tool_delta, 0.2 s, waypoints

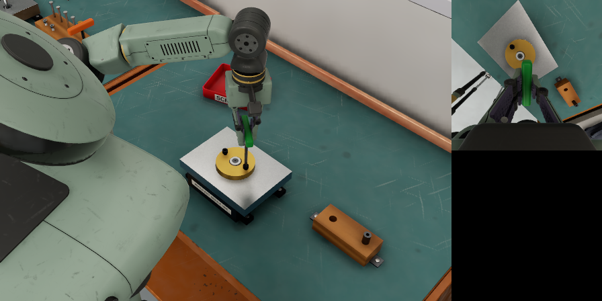R 39 810 834, 0 100 -1, 99 0 13, 14. Base. Camera 1006, 0 72 69, 100 1 0

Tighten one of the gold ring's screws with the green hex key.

R500501500500500557486 B500500500
